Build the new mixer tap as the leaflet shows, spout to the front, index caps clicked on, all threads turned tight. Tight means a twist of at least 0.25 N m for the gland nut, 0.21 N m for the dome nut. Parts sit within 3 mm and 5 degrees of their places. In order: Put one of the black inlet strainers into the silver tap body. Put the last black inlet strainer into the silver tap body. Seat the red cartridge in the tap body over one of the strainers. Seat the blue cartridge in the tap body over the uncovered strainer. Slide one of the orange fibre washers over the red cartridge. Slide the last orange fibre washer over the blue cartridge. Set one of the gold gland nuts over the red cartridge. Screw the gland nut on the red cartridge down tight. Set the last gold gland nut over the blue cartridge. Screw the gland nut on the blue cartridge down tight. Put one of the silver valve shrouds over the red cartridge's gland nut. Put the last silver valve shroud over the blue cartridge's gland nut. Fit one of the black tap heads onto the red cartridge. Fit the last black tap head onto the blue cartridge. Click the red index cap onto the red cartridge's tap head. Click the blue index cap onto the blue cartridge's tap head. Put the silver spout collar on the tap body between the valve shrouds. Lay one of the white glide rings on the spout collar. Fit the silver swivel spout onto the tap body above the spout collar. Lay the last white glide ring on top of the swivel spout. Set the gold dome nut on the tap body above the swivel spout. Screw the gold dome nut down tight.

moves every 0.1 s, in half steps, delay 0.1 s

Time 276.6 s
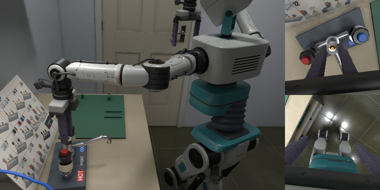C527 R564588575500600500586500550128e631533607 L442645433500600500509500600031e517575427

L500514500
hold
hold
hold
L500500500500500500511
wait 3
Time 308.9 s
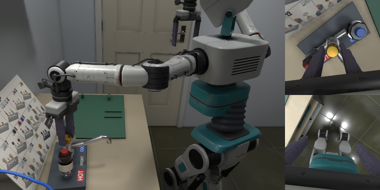C527 R564588575500600500586500550128e631534607 L441646434500600500519500598041e516575428

L500500500500384500500
L500500500500386500500
L500500500500386500500
L500500500500384500500
L500500500500384500500
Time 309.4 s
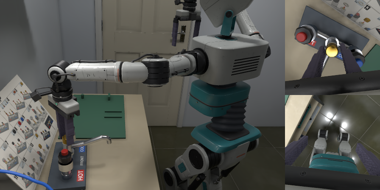C527 R564588575500600500586500550128e631534607 L441646434500600500421500562041e516571428

L500500500500384500500
L500500500500384500500
L500500500500384500500
L500500500500384500500
L500500500500384502500
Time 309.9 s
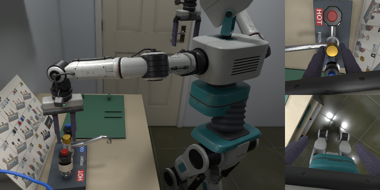C527 R564588575500600500586500550128e631534607 L441646434500600500410500456041e515567430

L502500500500394500460
L502500500500434500500
hold
hold
L500500500500500500500
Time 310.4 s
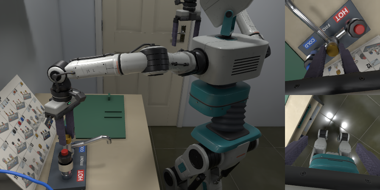C527 R564588575500600500586500550128e631534607 L442646433500600500463500407031e515564431

hold
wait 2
L500500500500548500500
L500500500500596500500
L500500500500612500500
L500500500500612500500
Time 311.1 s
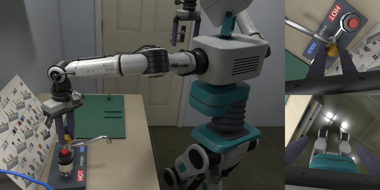C527 R564588575500600500586500550128e631534607 L442646434500600500433500426031e516566430

L498500500500612500500
L498500500500614500500
L498500500500614500500
L498500500500612500500
L498500500500612500500
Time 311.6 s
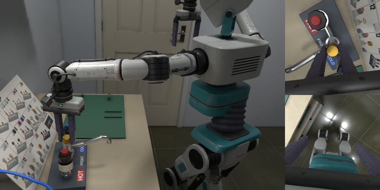C527 R564588575500600500586500550128e631534607 L442646434500600500403500525031e516570429

L498500500500614500500
L498500500500614500500
L498500500500612500500
L496500501500612500500
L496500501500614498500
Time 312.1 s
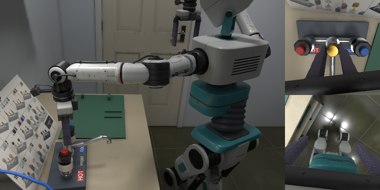C527 R564588575500600500586500550128e631534607 L442646433499600500476500597031e517573428

L496500501500614500500
L496500501500612500500
L496500503502612500500
L496500503502614500500
L496500503502614500500
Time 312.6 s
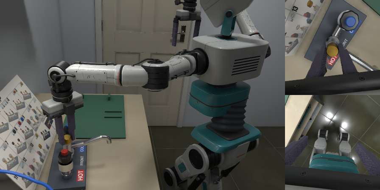C527 R564588575500600500586500550128e631534607 L442646433500600500581500559031e516576427

L498500502502614500500e500516498
L498500502502614500500
L498500502502612500500
L498500502502612500500
L498500502500614500500
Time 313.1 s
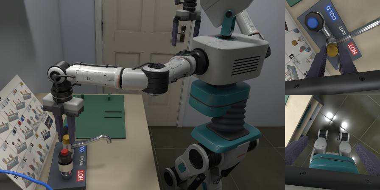C527 R564588575500600500586500550128e631534607 L442646433500600500590500456031e516578427

L498498502500614500500
L498498502500606500500
L498498502500566500500
hold
hold
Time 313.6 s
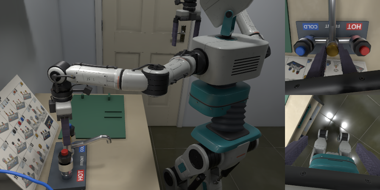C527 R564588575500600500586500550128e631534607 L442646433500600500529500404031e516579427

L498498502500504500500
hold
hold
L498498502500502500510
hold
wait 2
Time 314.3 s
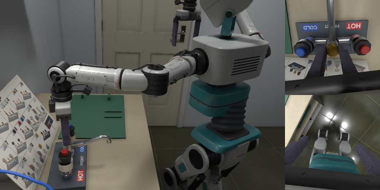C527 R564588575500600500586500550128e631534607 L441646434500600500528500404040e516579427

hold
L502502498
hold
hold
hold
L500482500500500500540
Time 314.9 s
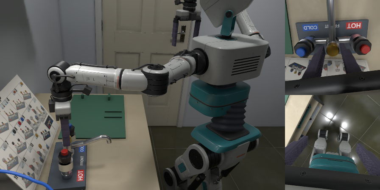C527 R564588575500600500586500550128e631534607 L442646434500600500528500404041e516579427

L502462500500500500540
L506440499500500500540
L508422500500500500540
L515416501500500500540
L519424502500500498540
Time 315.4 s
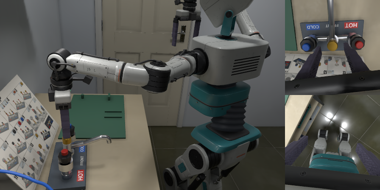C527 R564588575500600500586500550128e631534607 L442633434500600500528500404070e517575427

L518448501500500498540
L514472499500500500540
L508490500500500500535
hold
L500500500
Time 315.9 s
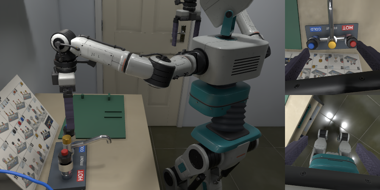C527 R564588575500600500586500550128e631534607 L447621434500600500528500404128e519571427

hold
hold
hold
hold
hold
